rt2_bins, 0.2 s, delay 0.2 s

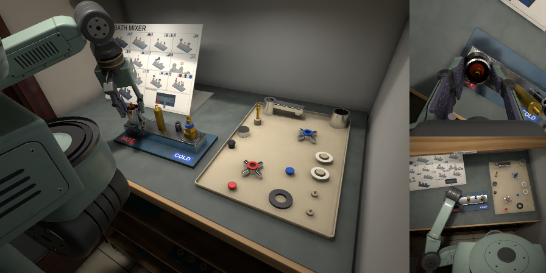R 506 263 97, 19 15 -97, 64 -77 0, 44. Base. Camera 190 -288 403, 61 53 -59, 61 -79 -9

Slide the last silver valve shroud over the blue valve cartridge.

0 128 128 134 128 128 128 137 128 128 128
